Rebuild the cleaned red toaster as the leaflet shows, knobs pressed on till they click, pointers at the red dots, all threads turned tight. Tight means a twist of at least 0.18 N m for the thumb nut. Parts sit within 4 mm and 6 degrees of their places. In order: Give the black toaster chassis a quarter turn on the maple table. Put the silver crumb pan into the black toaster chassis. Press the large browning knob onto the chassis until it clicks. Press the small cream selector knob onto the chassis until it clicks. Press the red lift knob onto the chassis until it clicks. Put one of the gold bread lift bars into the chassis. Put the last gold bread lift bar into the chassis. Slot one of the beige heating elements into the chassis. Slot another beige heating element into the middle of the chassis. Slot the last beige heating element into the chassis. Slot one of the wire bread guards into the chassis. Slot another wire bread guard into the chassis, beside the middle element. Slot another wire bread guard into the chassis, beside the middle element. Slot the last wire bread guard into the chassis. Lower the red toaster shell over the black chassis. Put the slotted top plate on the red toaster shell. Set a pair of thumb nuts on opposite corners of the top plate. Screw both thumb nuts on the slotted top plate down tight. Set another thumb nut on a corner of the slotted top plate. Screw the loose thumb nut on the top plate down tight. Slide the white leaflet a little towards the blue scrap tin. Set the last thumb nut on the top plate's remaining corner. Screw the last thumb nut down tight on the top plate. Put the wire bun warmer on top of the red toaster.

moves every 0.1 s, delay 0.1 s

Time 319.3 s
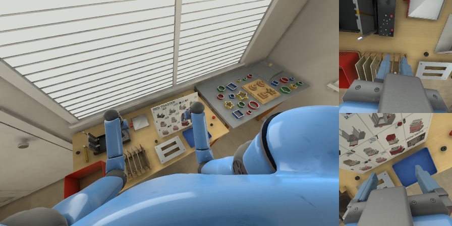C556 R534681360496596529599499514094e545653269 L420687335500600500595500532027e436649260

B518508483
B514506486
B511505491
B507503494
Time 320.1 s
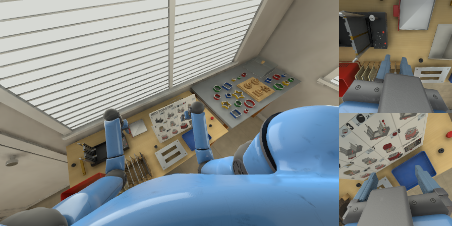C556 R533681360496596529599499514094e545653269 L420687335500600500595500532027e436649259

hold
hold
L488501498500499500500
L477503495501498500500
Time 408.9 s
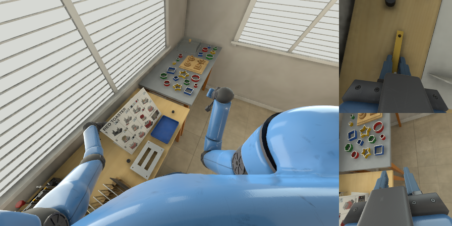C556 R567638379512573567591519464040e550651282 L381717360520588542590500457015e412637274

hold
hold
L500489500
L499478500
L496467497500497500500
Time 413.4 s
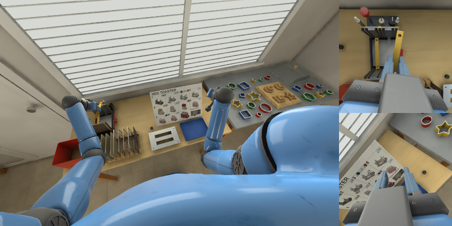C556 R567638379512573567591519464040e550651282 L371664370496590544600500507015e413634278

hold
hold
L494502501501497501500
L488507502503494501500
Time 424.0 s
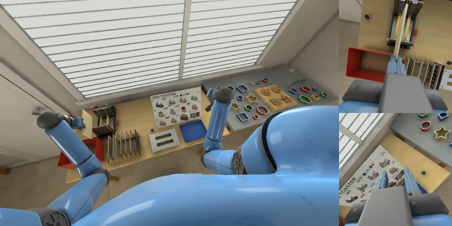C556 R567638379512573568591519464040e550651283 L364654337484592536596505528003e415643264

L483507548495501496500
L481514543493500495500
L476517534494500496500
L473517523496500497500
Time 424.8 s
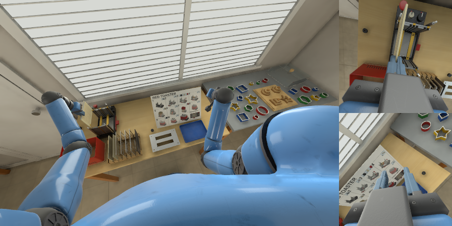C556 R567638379512573567591519464040e550651282 L348664360493597525596500526003e400623284

hold
hold
hold
hold
L500502497502500500500
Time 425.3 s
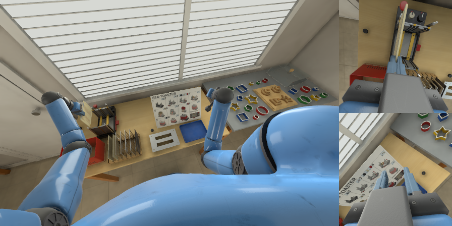C556 R567638379512573567591519464040e550651282 L347664360493597525596500526003e400623284

L500504496504500501500
L501505497504500501500
L501506498
L500506498
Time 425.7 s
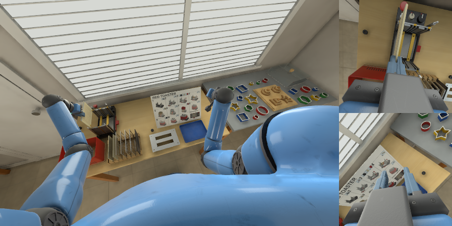C556 R567638379512573567591519464040e550651282 L348666359492595529596500526003e401627281

L500506498
L500504500499500500500
L500503501497500499500
L500502502497500499500
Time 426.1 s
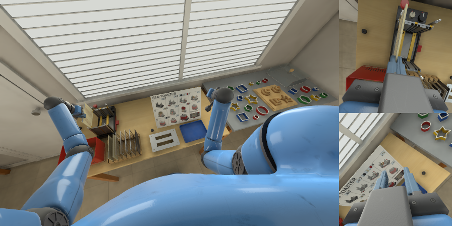C556 R567638379512573567591519464040e550651282 L348668359492596528596500526003e401626281

L499501503497500499500
hold
hold
hold
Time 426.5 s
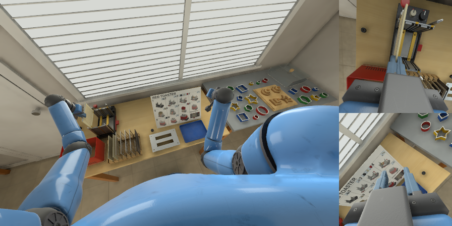C556 R567638379512573567591519464040e550651282 L347669360494597525596500526003e400624283

hold
L500511499
L500524500
L500530500
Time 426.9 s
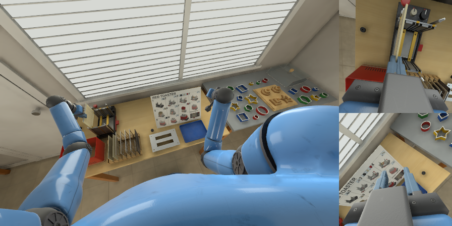C556 R567638379512573567591519464040e550651282 L347674360494597525596499526003e400624283

L500532500
L500533500
L500531500
L500524499
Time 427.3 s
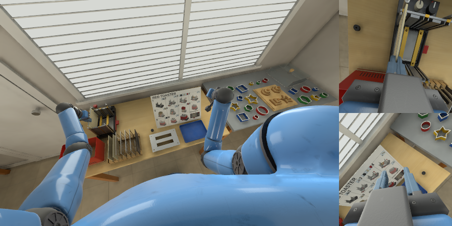C556 R567638379512573567591519464040e550651282 L347689360494597524596499526003e400624283

L500518499
L500513500
L500510500
L500505500
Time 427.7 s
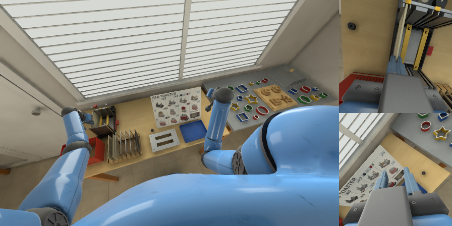C556 R567638379512573567591519464040e550651283 L347696360494597525596500526003e399623284

hold
hold
hold
L500503499500500500511
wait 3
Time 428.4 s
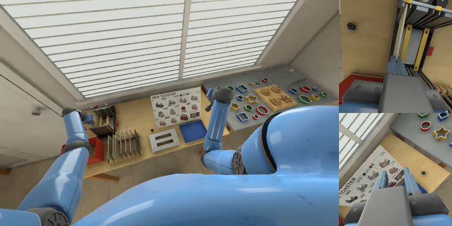C556 R567638379512573567591519464040e550651283 L347696360494597525596500526003e399623284

hold
hold
hold
hold
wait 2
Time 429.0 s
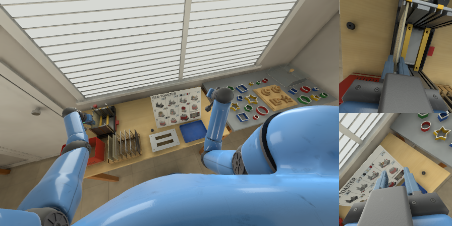C556 R567638379512573567591519464040e550651282 L347697360494597525596500526014e400623284

L501491500
L501479499
L507471495
L518471488
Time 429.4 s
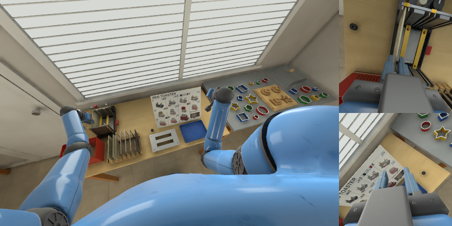C556 R567638379512573567591519464040e550651282 L348689359493597525596500526014e402626282

L529475481
L537484474
L542493469
L542501465
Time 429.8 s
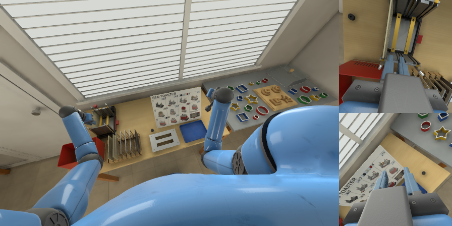C556 R567638379512573567591519464040e550651282 L366681346493597525596500527014e413640270

L540507462
L536510459500499500500
L533512457
L531513455
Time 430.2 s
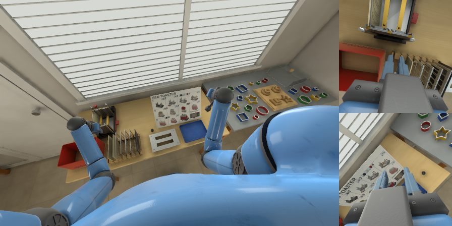C556 R567638379512573567591519464040e550651282 L381685328492596525596500528014e427650252

L528513455
L523512458
L519510464
L514508474499499500500
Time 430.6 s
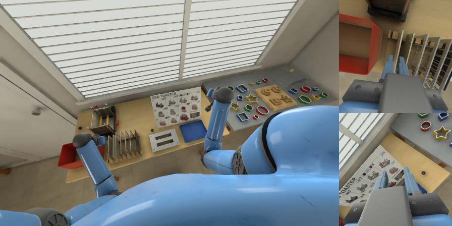C556 R567638379512573567591519464040e550651283 L390689312492596525596500527014e439654235

L509505484
L504502493
hold
hold
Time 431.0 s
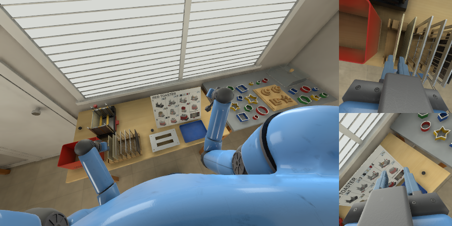C556 R567638379512573567591519464040e550651282 L392691308492597525596501528014e442654230

hold
L500500500
hold
L500502500
L499510500501501499500
L499517500501502499500
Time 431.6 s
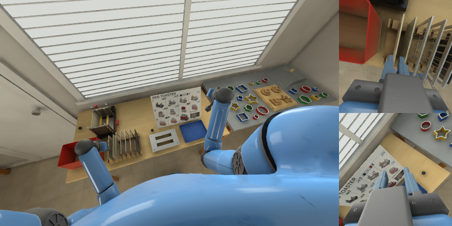C556 R567638379512573567591519464040e550651282 L392693308493597525596500528014e442654230

L500519501
L500518500
L500514499
L500508500
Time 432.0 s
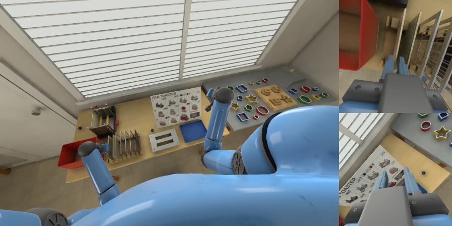C556 R567638379512573567591519464040e550651282 L392700308494597525596499527014e443654229

L500504500
hold
hold
L500499500500500500486
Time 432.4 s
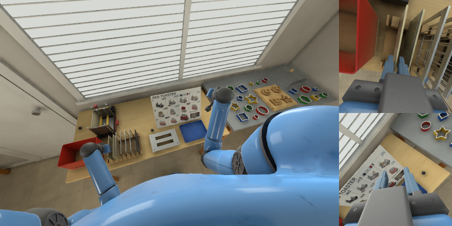C556 R567638379512573567591519464040e550651282 L392702308494596525596499527014e443654229

hold
hold
hold
hold
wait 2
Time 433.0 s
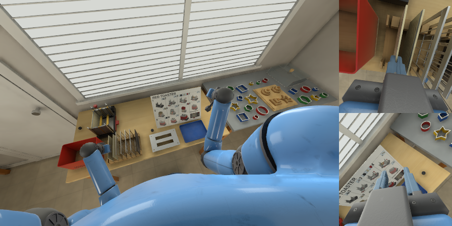C556 R567638379512573567591519464040e550651282 L392702308494596525596499527003e443654229

hold
L500490500
L500479500
L500468500
L500461501
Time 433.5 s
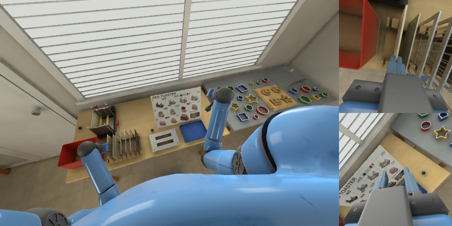C556 R567638379512573567591519464040e550651282 L392693308493596526596500527003e442654230

L496457505
L492456511
L486457518501500501500
L481459524503500502500
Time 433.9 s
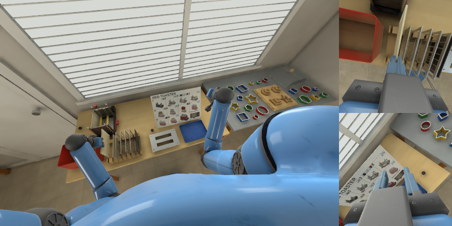C556 R567638379512573567591519464040e550651283 L388674313493596526596500527003e435653240

L477465529504500502500
L475471534504500502500
L476478539502500502500
L477484543
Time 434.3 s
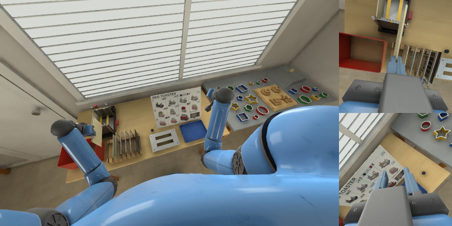C556 R567638379512573567591519464040e550651283 L377660330490595530596502527003e424648256

L479489545499500500500
L481493546498500499500
L481498547498500499500
L481503545498501499500
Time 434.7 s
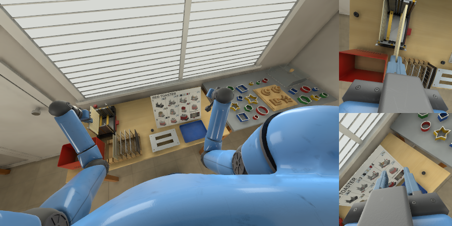C556 R567638379512573567591519464040e550651282 L369658348492596527596501527003e414638273

L482508539499501499500
L483512532499500499500
L487513522
L492510512
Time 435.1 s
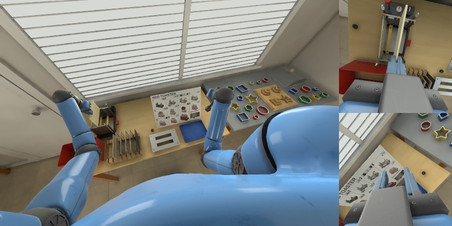C556 R567638379512573567591519464040e550651282 L362663363494597525597500526003e408628284

L496506505
hold
hold
hold
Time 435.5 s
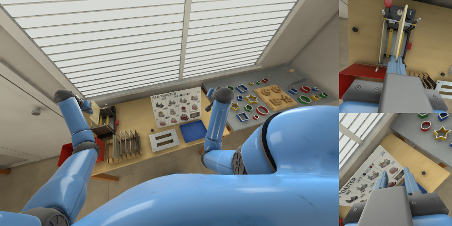C556 R567638379512573567591519464040e550651282 L361664364493597525597500526003e407627284

hold
hold
L501501498503500501500
L501503497505499501500
L501504497504499501500
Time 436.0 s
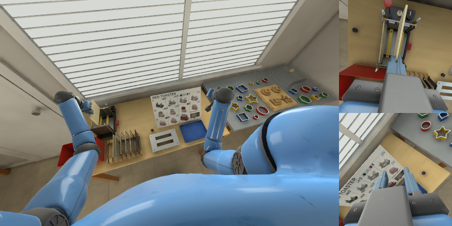C556 R567638379512573567591519464040e550651282 L361665363492596529596500526003e408630282

L501505498
L501506498
L500506498
L500505500499500500500
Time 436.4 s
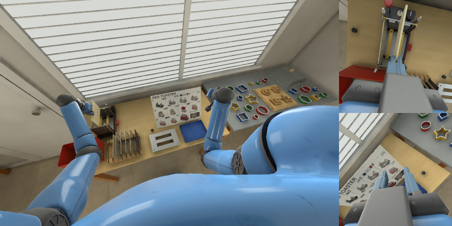C556 R567638379512573567591519464040e550651282 L361668363492595530596500527003e409631280

L500503502498500499500
L499501503497500499500
L499501502497500499500
hold
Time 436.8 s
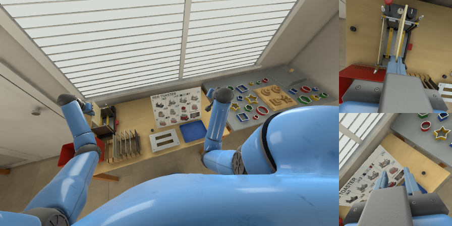C556 R567638379512573567591519464040e550651282 L361669364493596526596500527003e408629283

hold
L500499500
hold
L500501500
L500511500
L500522500
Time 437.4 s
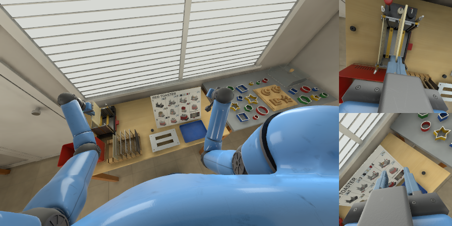C556 R567638379512573567591519464040e550651282 L361671364493596526596500527003e408629283

L500529499
L500532499
L500533500
L500531500
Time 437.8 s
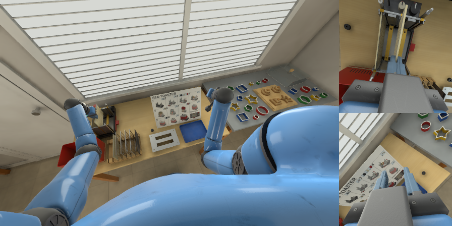C556 R567638379512573567591519464040e550651282 L361683364493596526596500527003e408630282

L501525500
L501518500
L500513499
L500510499
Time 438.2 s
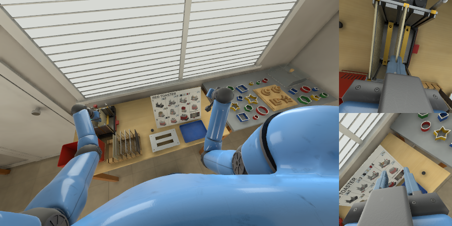C556 R567638379512573567591519464040e550651282 L361694364493596526596500527003e408630282

L500505500
hold
hold
hold
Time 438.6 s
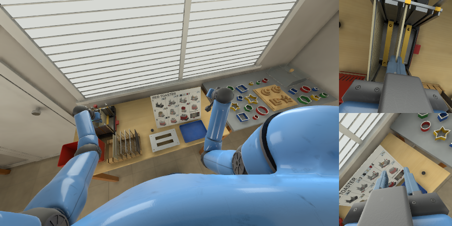C556 R567638379512573567591519464040e550651283 L361696364493596526596500527003e408629283

L500502499500500500511
hold
hold
hold
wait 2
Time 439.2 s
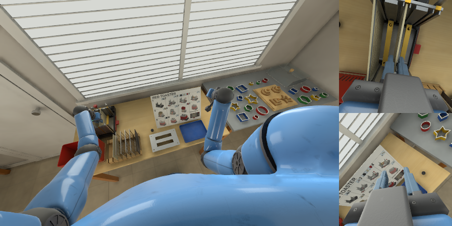C556 R567638379512573567591519464040e550651282 L361696364493596525596500527014e408630282

L500492500
L500480500
L503473491
L508474475
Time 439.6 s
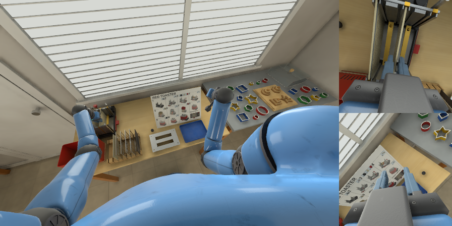C556 R567638379512573567591519464040e550651282 L361689362493596526596500527014e409632280

L514481462
L519490455
L523499453499499500500
L527505455
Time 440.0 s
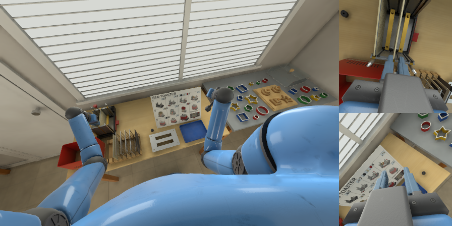C556 R567638379512573567591519464040e550651283 L369684344492596526596500527014e418644265

L530508458
L533509459
L535509460
L536510462
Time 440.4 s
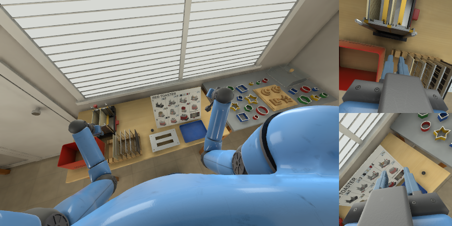C556 R567638379512573567591519464040e550651282 L381686328492596525596501528014e431652247

L535509465
L532508469
L527506477
L519504485499499499500
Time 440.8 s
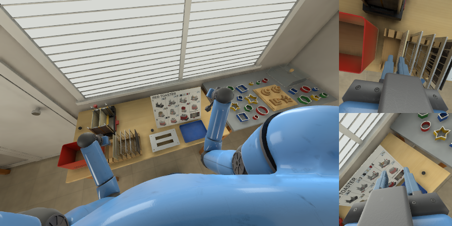C556 R567638379512573567591519464040e550651283 L396690313492596525596501528014e441654231

L511502491
hold
hold
hold
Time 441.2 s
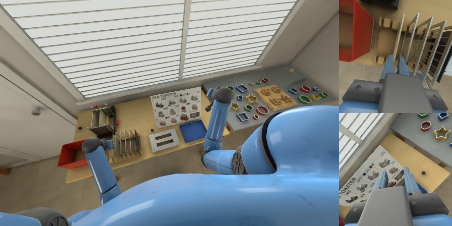C556 R567638379512573567591519464040e550651282 L400691310492597524596500529014e443654229

hold
L500508500501502500500
L500517500501503500500
L500520500
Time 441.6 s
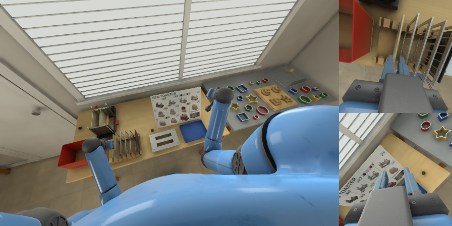C556 R567638379512573567591519464040e550651282 L400695310493597525596500526014e443654228

L500518500
L500514500
L500510500
L500505499
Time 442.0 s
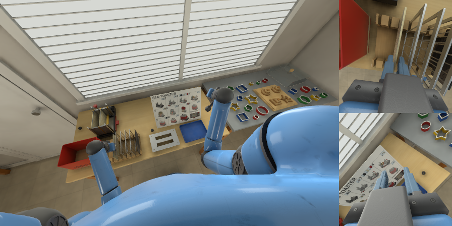C556 R567638379512573567591519464040e550651282 L400701310493597525597500526014e444654227

hold
hold
L500500500500500500486
hold
hold
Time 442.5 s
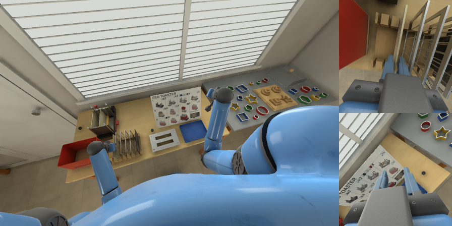C556 R567638379512573567591519464040e550651282 L400702310493596525597500526014e444654227

hold
hold
hold
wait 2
L500490500
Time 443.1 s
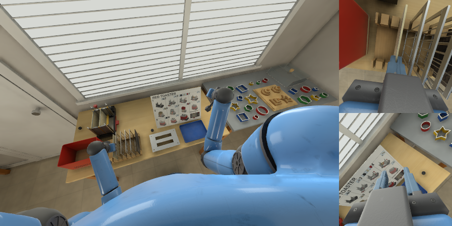C556 R567638379512573567591519464040e550651282 L400702310493596525597500526003e444654227

L500478500
L500468500
L500463502
L496464511
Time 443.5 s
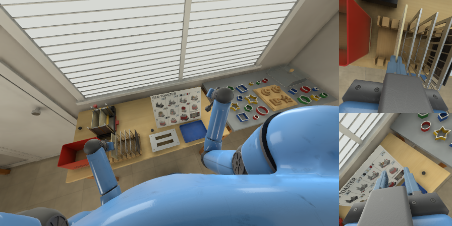C556 R567638379512573567591519464040e550651282 L400689310493596526597500526003e443654229

L492469522
L490472532
L489473539
L488473541
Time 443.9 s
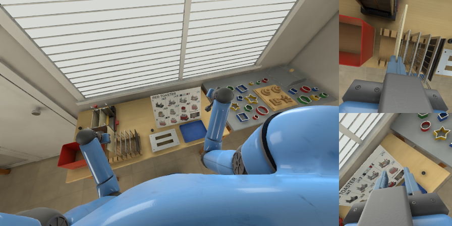C556 R567638379512573567591519464040e550651282 L396676323493597525597500526003e434652245

L488472540
L488471540
L488472539
L487472539
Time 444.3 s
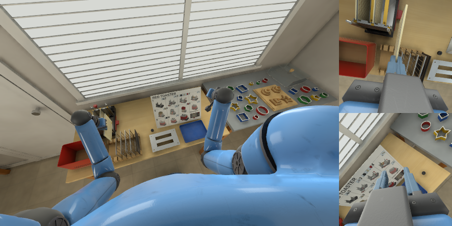C556 R567638379512573567591519464040e550651282 L390664342493597525597500526003e425646264

L486472539
L484473539
L481477538
L477488535
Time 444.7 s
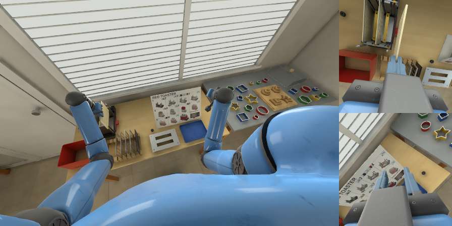C556 R567638379512573567591519464040e550651282 L383652359494597525597500526003e417634281

L474502530
L480519517
L489530505
L496527500
